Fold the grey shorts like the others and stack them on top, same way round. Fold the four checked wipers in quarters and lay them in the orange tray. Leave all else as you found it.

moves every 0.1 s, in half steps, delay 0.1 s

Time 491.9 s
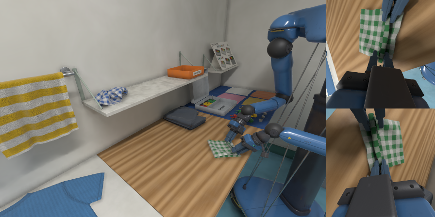C524 R589651446441575469422438498015e697601493 L590651421440575527578562502021e689607357

R506508500 L506506498
R511506501 L510504497
R519500501501500496500 L516500498
R523494502500500494500 L523492500501500496500
R521480501500500485500 L521478501500500485500
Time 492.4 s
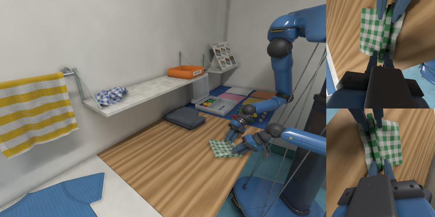C524 R591651446442575469421438497022e699600494 L592650421440575527579562502021e690606356

R515468500500500475500 L513468501501500475500
R502472501500500471500 L504472499500500471500
R493482504500500469500 L495482495500500469500
R482488509500500471500 L483488490500500471500
R475490513501500473500 L474492486501500473500
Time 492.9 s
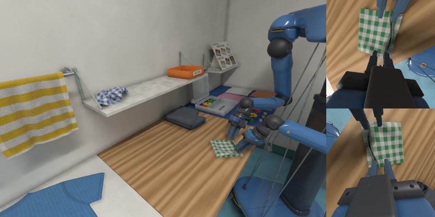C524 R593645447460586469410457497022e693603489 L594644421458586528590543503021e685608361

R475494513502500477500 L474494486500500477500
R476496511502500483497 L477496490500500484500
R483498507501500489497 L483498492499500490500
R491500505500500494497 L490500494500500494500
R497500503499500498497
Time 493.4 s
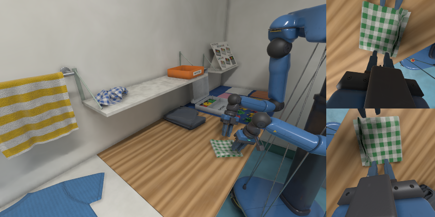C524 R587643450477593470403475497022e677608482 L588643417475593529597525503021e673610370

R500500500500500500497
hold
hold
hold
hold
R499500498499500498500 L499500504499500498497
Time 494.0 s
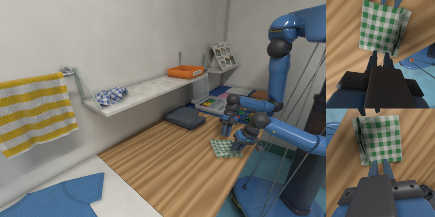C524 R586643450478593470403476497019e676609482 L588643417476593529597524503021e672610370

R499500498500500494495 L498500507500500494500
R499502496501502487500 L497502511499502490500
R496504493500502484490 L494506516500502484500
R495506491499502480500 L493510519500502477490
R494510493500504475487 L491516519500504475488
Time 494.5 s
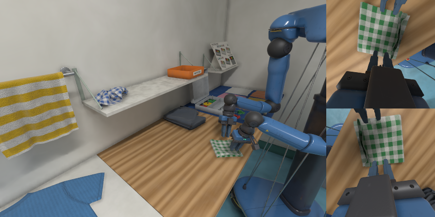C524 R586644449487595470401486498012e670609481 L587644420486595529599514502012e667610373

R492516494500504475500 L490520517500504477500
R492520494501502481495 L490524511501502481495
R493522498501500489500 L493526504501500489500
R492522500 L494524500
R494518500 L496518499
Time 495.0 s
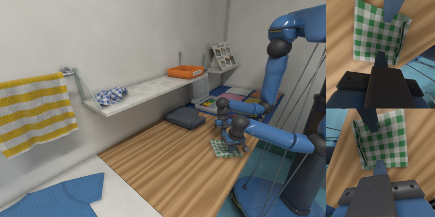C524 R584649448503596471400503500000e659610479 L584651423503596530600497500000e656609377

R498512501 L496510499
hold
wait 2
R500500500
R500502500 L502502499
hold
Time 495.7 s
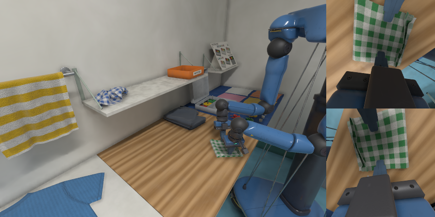C524 R583652448503596471400503500000e659610479 L583653423502596530600498500000e655609377

R500502500
R500504500 L500500500
R500504500 L500502500
R500502500500500500512 L500502500500500500512
R500502500 L500500500
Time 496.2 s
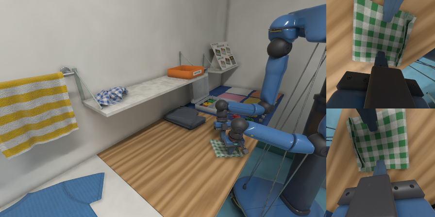C524 R583653448503596471400503500000e659610479 L583653423502596530600498500000e656609377

R500504500
hold
R502504499
L500498500
R504502499500500500512 L502498501499500498512
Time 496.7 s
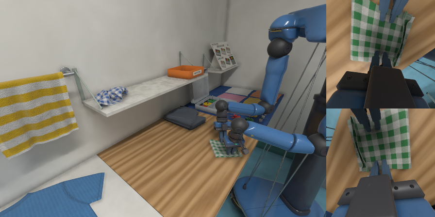C524 R583653448502596471400503500012e659610479 L583653423502596530600498500012e656609377

R508502500 L508500500
R513504501500500500513 L512502499500500500512
R515504500 L515502500
R515502500500500500513 L513502501500500500512
R516502500 L513502501
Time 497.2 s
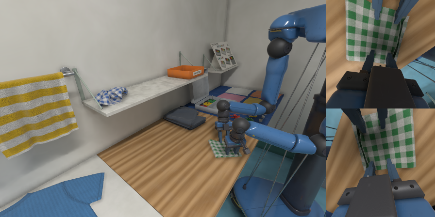C524 R586653448502596471400502500043e663610479 L586653423503596529600497500042e658609376

R514504498499500498512 L513502501500500500513
R512504499 L514502498
R513504501499500498513 L514504498500500500513
R516504500 L513504501
R515504500500502500512 L513504501499500498512
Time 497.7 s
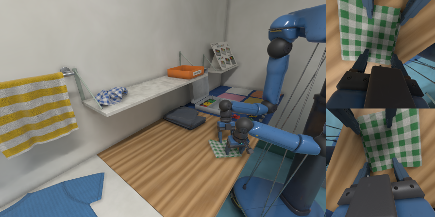C524 R589653448502596471400502500072e665610480 L590653423502596529600498500072e661609375

R515504500 L515502500
R515504500 L515502500
R515504500 L515502500
R512504499 L510502499
R508504500
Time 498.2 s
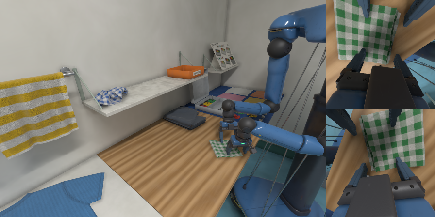C524 R593653448501596471400501501084e669609481 L593653423502596529600498500084e664610374

L502504499
hold
L502502499
R502502501 L502500499
R502498501 L502496499
R502488499 L500488500
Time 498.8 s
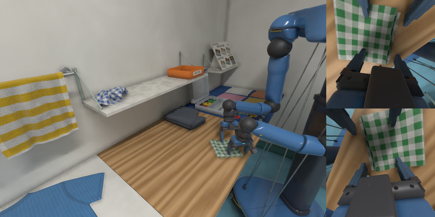C524 R593653448501596471400501501084e670609481 L594653423502596529600497500084e664610374

R498478499 L496478501
R487476499499498498488 L485474500500500500488
R473478501501496498500 L474478497500498500500
R459484503501496498479 L462484498501496498479
R451490503499498498500 L456492497
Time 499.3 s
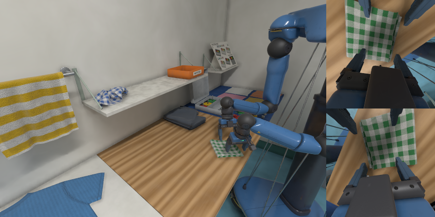C524 R589647448503596471400503499084e665610480 L590647423503596529600497501079e661609375

R451494501499498498471 L451494497499498498483
R451496501499498498500 L451496497
R451498501499498498490 L453498496500496500491
R451498501 L453498496499496498500
R452504500500498500495 L453502496499498498496
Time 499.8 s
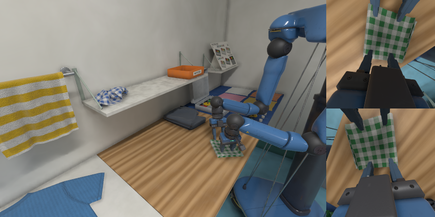C524 R575646448506595471400505497046e650609477 L577646422504595530600495504045e649607378

R456512499 L456512497
R466520499 L466520499
R484524500 L484524500
R496522501 L498522501
R502514499 L502514499
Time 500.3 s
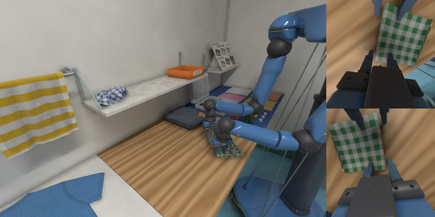C524 R567651448506595471400505496041e641608476 L568651421505595530600494504041e641605380

R502508499 L502508499
hold
hold
hold
L500500500
R502502499 L500502500
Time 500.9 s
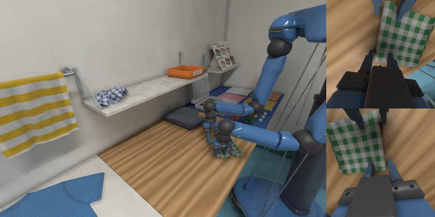C524 R567653448506595471400505496041e642608476 L568653421504595530600494504041e641605380

R502506499 L500504500
R500506500 L500504500
R500506500
L500502500
L500504500
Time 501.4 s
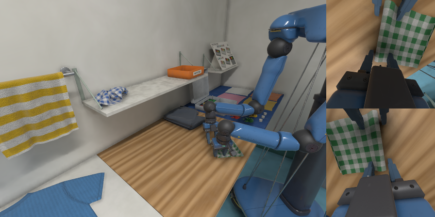C524 R567654448506595471400505496041e642608476 L568653421504595530600494504041e641605380

L500506500
R502506499500500500493 L502506499500500500492
R504506501 L504506501
R506506500500500500486 L508506500500500500485
R508506500 L510506499
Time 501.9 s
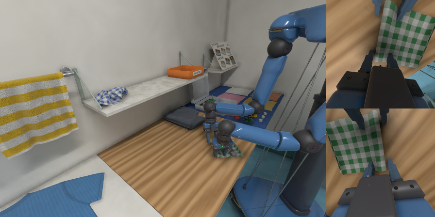C524 R567654448506595471400505496040e642608476 L568654421504595530600495504041e642605380

R508506500500500500486 L510506499500500500479
R508506500 L506506500
R506506500500500500490 L504508501500500500490
R506506500500500500490 L506506500500500500490
R508508500500500500495 L506506500498500501495
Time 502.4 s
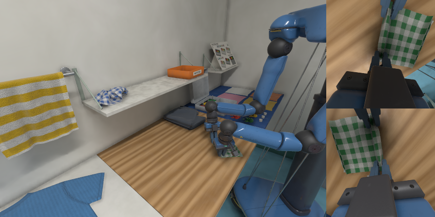C524 R569653448506595471400505496012e644608476 L571653421503595530600495504011e644606380

R508508500 L508506500
R511506501 L510506499
R511506501 L510506499
R508508500 L508506500
hold
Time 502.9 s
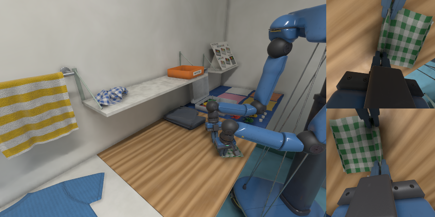C524 R571653448505595471400505496009e646609477 L572653421503596529600495504008e645606379

hold
L502504499
R504506501
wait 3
R504500501500500500500 L504498499500500500500
R504492501501500504500 L504488499501500504500
R506476500501500510500 L504472499501500510500
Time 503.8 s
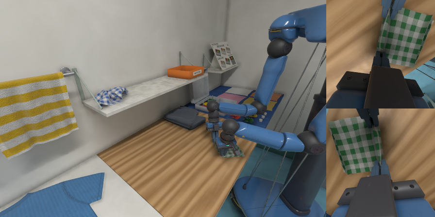C524 R572653448505595471400504496008e646609477 L573653421503596530600496504005e646606379

R506456500500500515500 L506456500498500515500
R506440500499500519500 L508440500499500519500
R504428501500500525500 L506428500499500525500
R502422501499498527500 L504422501499498527500
R500418500497498528500 L500418500499498527500
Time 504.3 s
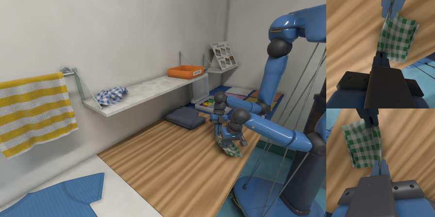C524 R573635448485594470402483495008e655610478 L574635421482594529598517505005e654608377

R498418501500498529500 L498418501498498530495
R496418499500498529500 L498418501498498530500
R493420496499498527500 L497420495499498527500
R489422489499498527500 L491422488499498525500
R477428475498498523500 L479428475498498523500
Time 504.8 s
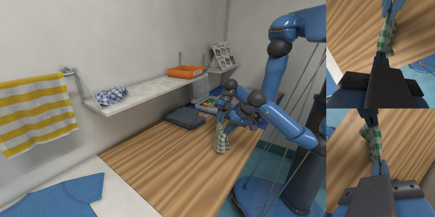C524 R572615448463587469409459494008e658610478 L574614421459587527591541506003e657609377

R465434464497498521500 L467434463499498521500
R457440456499498519500 L459440455499498519500
R456444452498498517500 L456444452499498519500
R456442454499498519500 L458442453499498519500
R459438457499498519500 L461440457497498519500
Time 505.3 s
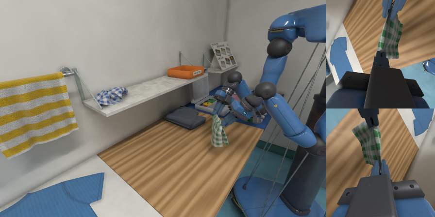C524 R561597436447578466419442493008e647609474 L564597409442578525581558507003e652608378

R465432464497500519500 L465432464497500521500
R472426472497500521500 L470424473497500521500
R474420482499500521500 L474420482499498519500
R475418490499500519500 L476420488499498519500
R476420494498500517500 L475420492499500519500
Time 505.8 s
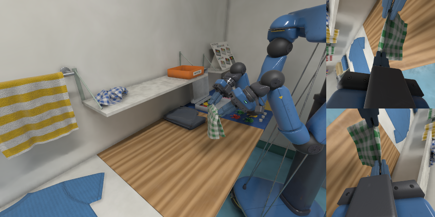C524 R553576428433566465431427494008e633605467 L555576401428566523569572506003e641605378

R479424497498500517500 L479424497498500517500
R484436500498500515500 L484434500500500515500
R488448503499500511500 L488448503499500511500
R493464504500500508500 L492464502498500507500
R497478503 L496478501499500504500
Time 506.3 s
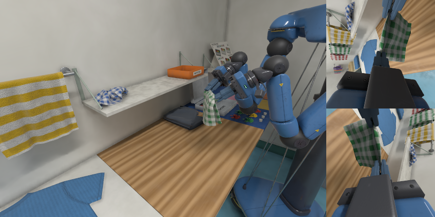C524 R548559428425556464442419495008e621599462 L550558401420556522559581505003e628599381

hold
L500498500501500502500
R500500500
hold
hold
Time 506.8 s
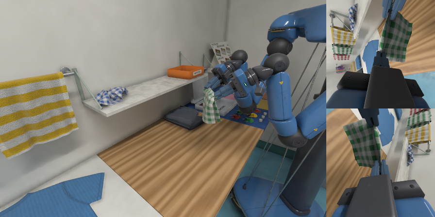C524 R547557428425555464443418495008e619598461 L550557401419555522557582505003e626598381

hold
hold
hold
hold
hold
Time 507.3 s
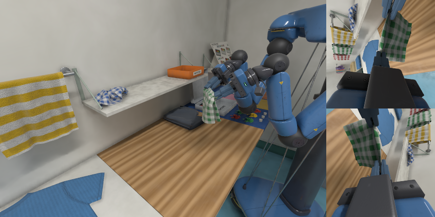C524 R547557428425555464442418495008e619598461 L550557401420555522557582505003e626598381

R501496502 L502496499
R501486502e502490501 L502486499e500488500
R500474500e504476501 L500474500e500474500
R502464499e504466501 L500464500e502464499
R502458499500500500500e500460500 L502456499e498458501
R502448499e491454498 L502448499e490452503
